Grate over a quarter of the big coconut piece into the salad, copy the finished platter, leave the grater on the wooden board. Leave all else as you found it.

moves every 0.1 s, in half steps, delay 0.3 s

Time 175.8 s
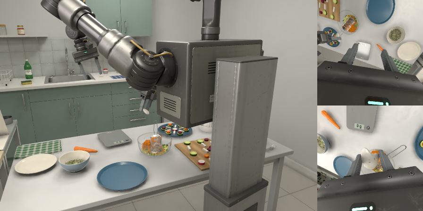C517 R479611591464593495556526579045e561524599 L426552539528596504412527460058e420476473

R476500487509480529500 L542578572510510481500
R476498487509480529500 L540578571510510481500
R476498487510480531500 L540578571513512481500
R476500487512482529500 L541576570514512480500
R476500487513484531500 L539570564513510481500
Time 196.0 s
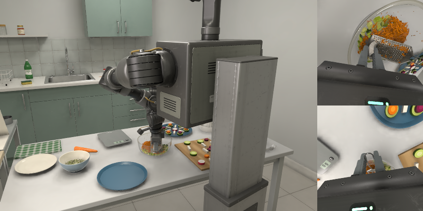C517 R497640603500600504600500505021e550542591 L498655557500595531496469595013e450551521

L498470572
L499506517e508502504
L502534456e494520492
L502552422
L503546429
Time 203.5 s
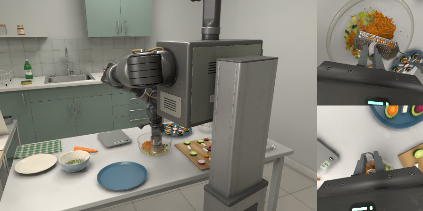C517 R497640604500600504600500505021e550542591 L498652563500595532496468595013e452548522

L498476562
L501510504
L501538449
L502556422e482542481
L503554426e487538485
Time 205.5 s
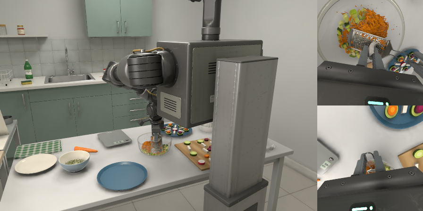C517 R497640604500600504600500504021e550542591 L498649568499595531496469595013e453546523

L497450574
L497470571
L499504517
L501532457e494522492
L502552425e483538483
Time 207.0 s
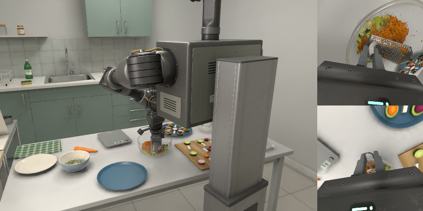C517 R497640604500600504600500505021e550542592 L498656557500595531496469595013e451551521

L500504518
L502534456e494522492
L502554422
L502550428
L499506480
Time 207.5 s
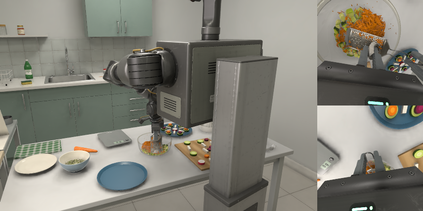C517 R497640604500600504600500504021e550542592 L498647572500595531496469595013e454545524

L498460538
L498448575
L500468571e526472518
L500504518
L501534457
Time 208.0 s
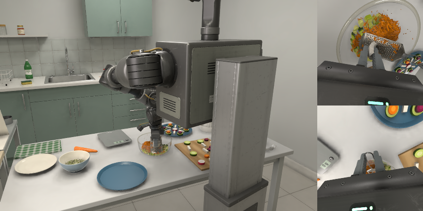C517 R497640603500600504600500505021e550542591 L497650563500595531496469595013e451547522

L502554422
L502554422
L503538451
hold
hold
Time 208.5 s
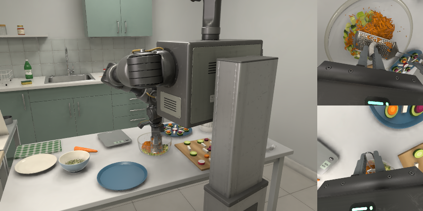C517 R497640603500600504600500505021e550542591 L498651564500595532496468595013e452548522

L502508499
hold
L501492510
L498462538e509466513
L496444566e517452520
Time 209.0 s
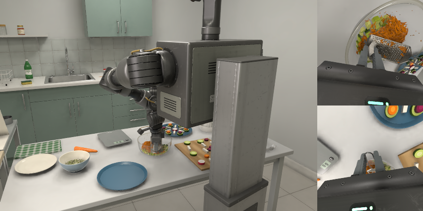C517 R497640604500600504600500505021e550542592 L498655558499595532496468595013e451552521

L495454578e525462521
L499482551
L502518490
L502542441
L502558419
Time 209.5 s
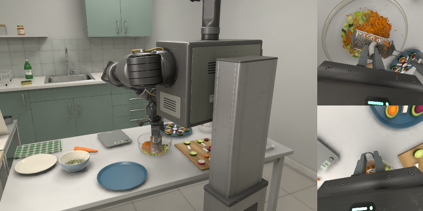C517 R497640604500600504600500505021e550542591 L497647570500595531496469595013e454544524

L503536445
L498486504
L497452555e514458517
L498454578e527458522
L500482552e522484513
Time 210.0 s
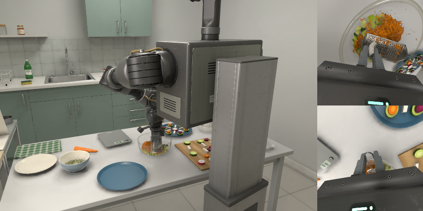C517 R497640603500600504600500505021e550542591 L498654560500595532496468595013e451550521

L499518490
L501544439
L501558418
L503550432
L501530465
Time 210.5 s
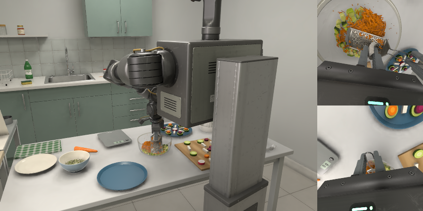C517 R497640604500600504600500504021e550542591 L498647571499595531496469595013e454544524

hold
hold
hold
hold
hold
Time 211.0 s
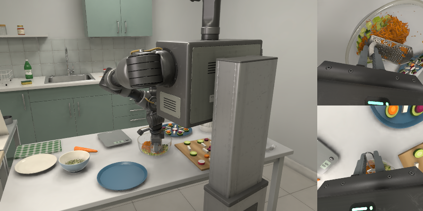C517 R497640604500600504600500505021e550542591 L498657558500595531496469595013e451552521

hold
hold
hold
hold
hold
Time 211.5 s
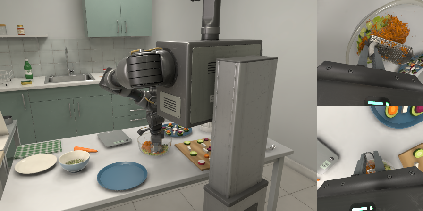C517 R497640604500600504600500505021e550542591 L498656558500595531496469595013e451552521

hold
hold
hold
hold
hold
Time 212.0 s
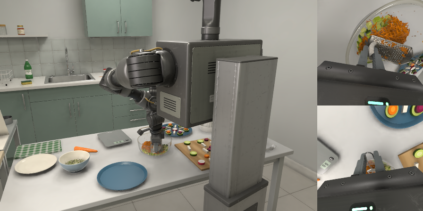C517 R497640604500600504600500505021e550542591 L498656558500595531496469595013e451552521

hold
hold
hold
hold
hold
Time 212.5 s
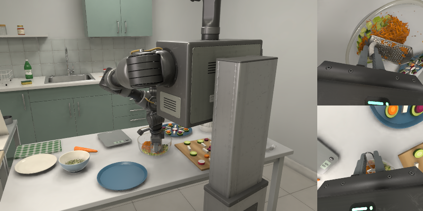C517 R497640604500600504600500505021e550542591 L498656558500595531496469595013e451552521

hold
hold
hold
hold
hold
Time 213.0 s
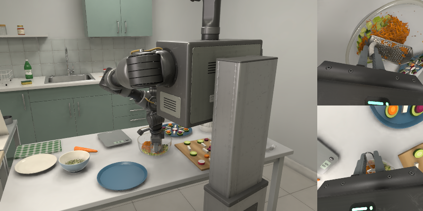C517 R497640604500600504600500505021e550542591 L498656558500595531496469595013e451552521

hold
hold
hold
hold
hold
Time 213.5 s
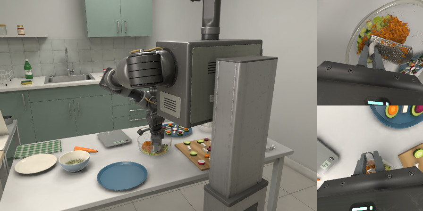C517 R497640604500600504600500505021e550542591 L498656558500595531496469595013e451552521

hold
hold
hold
hold
hold
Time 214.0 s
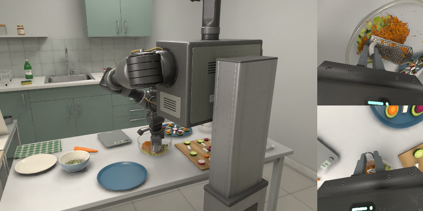C517 R497640604500600504600500505021e550542591 L498656558500595531496469595013e451552521

hold
hold
hold
hold
hold
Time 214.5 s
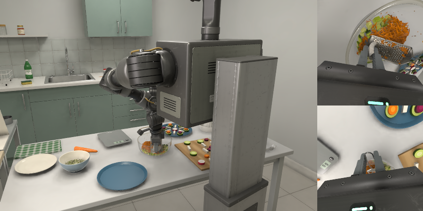C517 R497640604500600504600500505021e550542591 L498656558500595531496469595013e451552521

hold
hold
hold
hold
hold
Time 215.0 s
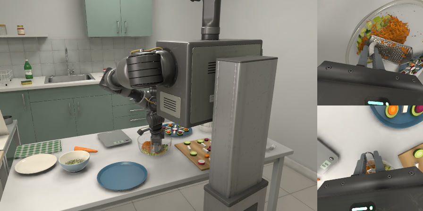C517 R497640604500600504600500505021e550542591 L498656558500595531496469595013e451552521

hold
hold
hold
hold
hold
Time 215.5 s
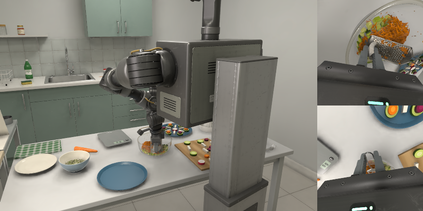C517 R497640604500600504600500505021e550542591 L498656558500595531496469595013e451552521

hold
hold
hold
L499472530
L496444561
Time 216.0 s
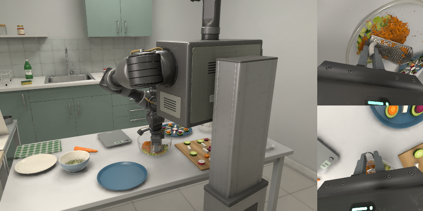C517 R497640604500600504600500505021e550542591 L498656558500595531496469595013e451552521

L496448579e525454523
R501500502 L498472572
L500506518
L501534457
R497498497 L502552422
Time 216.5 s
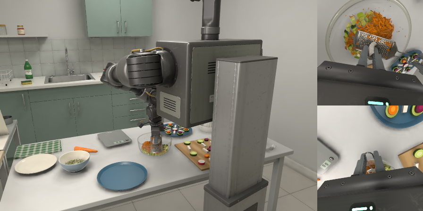C517 R497640604500600504600500505021e550542591 L498649566500595531496469595013e453545524

L502548428
L502504480
L498456538e509462513
L498448572e521452522
L497470571
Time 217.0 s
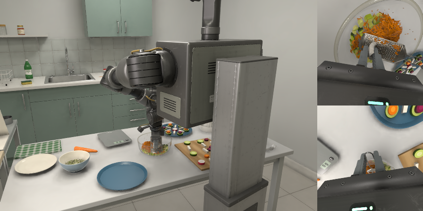C517 R497640604500600504600500505021e550542591 L498654562500595531496469595013e451551521

L500506516
L501534457
L502552425
L502548428
L502504480
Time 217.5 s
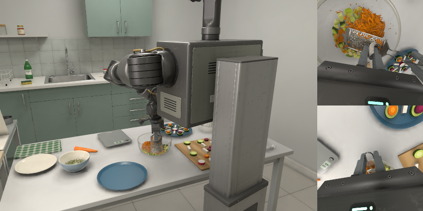C517 R497640604500600504600500505021e550542592 L498648572499595531496469595013e455545525

L500458537
L497448574e520456520
L498468572e526474518
L500504518e512500505
L502534456
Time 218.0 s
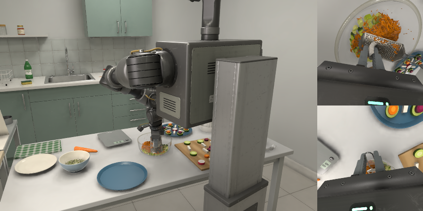C517 R497640604500600504600500505021e550542591 L498651564500595531496469595013e452548522

L502552422
L502548428
L500502482
L498456541
L498448575e520458520
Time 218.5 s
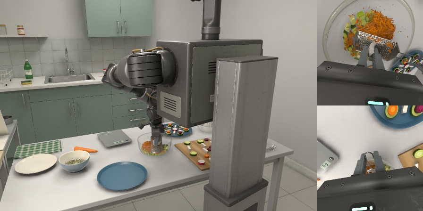C517 R497640604500600504600500505021e549542591 L498653564500595531496469595013e453549523

L498470572e527472519
L500504518
L501532457
L502552422
L502548428
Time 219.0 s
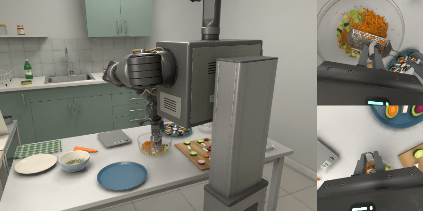C517 R497640604500600504600500505021e550542592 L498648572500595530496470595013e455545525

L502504480
L498458538
L498446575e520454520
L498468572e527468519
L500504518
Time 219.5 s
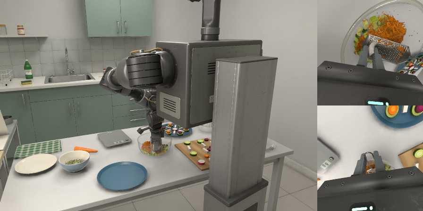C517 R496640603500600504600500505021e550542591 L498654560500595531496469595013e451551522

L501534457
L502552422
L502548428
L500504482
L498458538
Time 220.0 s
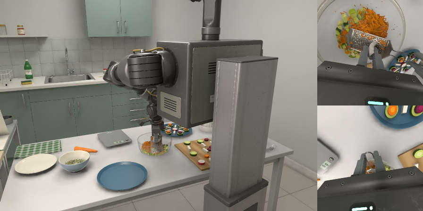C517 R497640604500600504600500504021e550542591 L498650569500595531496469595013e454546524

L498448572
L498468572e526472518
L499504517e514498507
L501532457
L503552424
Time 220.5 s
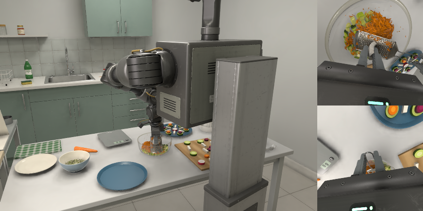C517 R497640604500600504600500505021e550542591 L498648568500595531496469595013e453546523

L503546429
L502504480
L498458538
L498448575e520454520
L497468574
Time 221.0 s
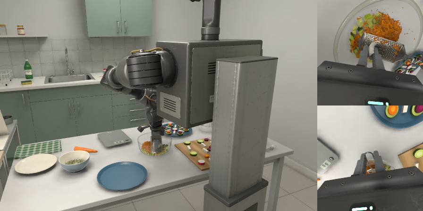C517 R497640604500600504600500505021e550542591 L498654562500595532496468595013e452551522

L500504518
L501534455
L502552422
L502548428
L500504482e496500498
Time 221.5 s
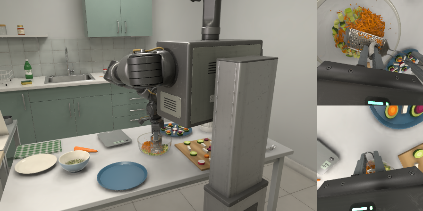C517 R497640604500600504600500504021e550542591 L498648572499595531496469595013e455545525

L500456540e510460515
L500448574
L497468571
L499504517
L501534457
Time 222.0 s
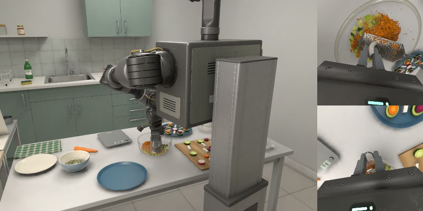C517 R497640604500600504600500505021e550542591 L498651564500595531496469595013e452547523

L503552424
L503548426e486538483
L500504482e497496500
L497458539
L498446575
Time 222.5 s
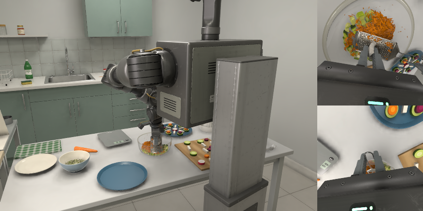C517 R497640604500600504600500505021e550542591 L498653564500595532496468595013e452549522

L497468571
L500504516
L501534457
L502552425
L503552424e486538483
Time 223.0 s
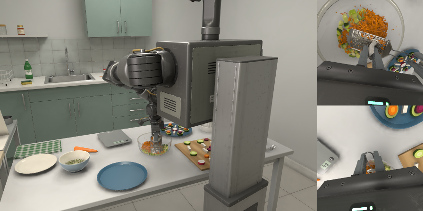C517 R497640604500600504600500505021e550542591 L498647572500595530496470595013e455545525

L503536451
L501516483
hold
hold
hold
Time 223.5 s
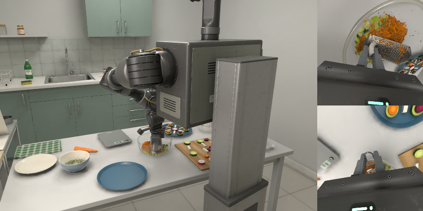C517 R497640603500600504600500505021e550542591 L498656559500595532496468595013e451552521

L499472530
L497444558
L496444579
L498470572
L500504518
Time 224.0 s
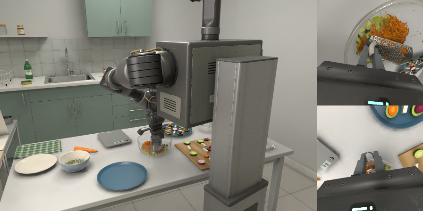C517 R497640604500600504600500505021e550542591 L498656558500595531496469595013e451551522

L501534457e489520491
L502554425
L503550426
L502508477
L498460538
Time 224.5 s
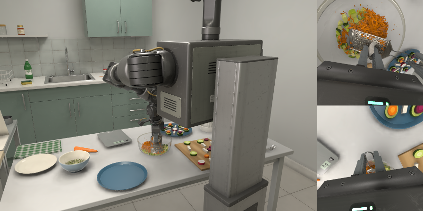C517 R497640604500600504600500504021e550542591 L498650569500595531496469595013e454547524

L497448574
L497468571
L500504518e514498507
L502534456
L503554424
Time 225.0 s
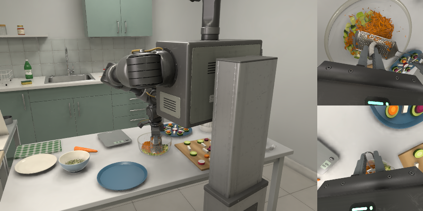C517 R497640604500600504600500505021e550542591 L498649568500595531496469595013e453546524

L502548428
L500506479
L498458541
L498448575
L497470571e526474518
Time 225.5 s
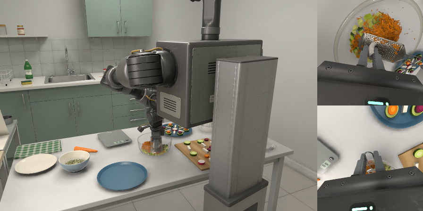C517 R497640603500600504600500505021e550542591 L498655560500595531496469595013e452551522

L500504516e514498507
L502534456
L502552425
L501554423
L501538452
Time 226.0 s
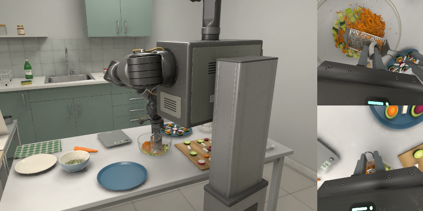C517 R497640604500600504600500505021e550542592 L498648572499595531496469595013e455545525

L501518483
hold
L502508499
hold
hold
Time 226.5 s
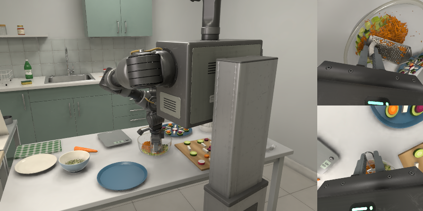C517 R497640603500600504600500505021e550542591 L498656558500595532496468595013e451552521

L499474527
L498446557
L498446578e521452522
L497470571
L499504517
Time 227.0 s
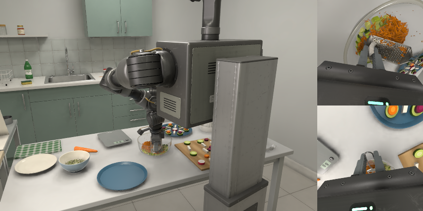C517 R497640604500600504600500505021e550542591 L498656558500595531496469595013e451551521

L501534457
L502552425
L502550425
L500508479
L500460537e509464513
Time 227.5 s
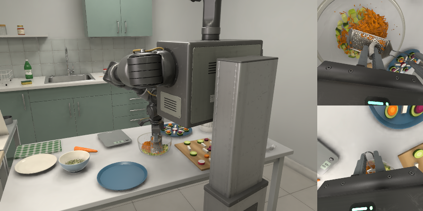C517 R497640604500600504600500504021e550542591 L498650569499595531496469595013e454547524

L498448572e521452522
L497468571
L500504518
L501534457
L502554422
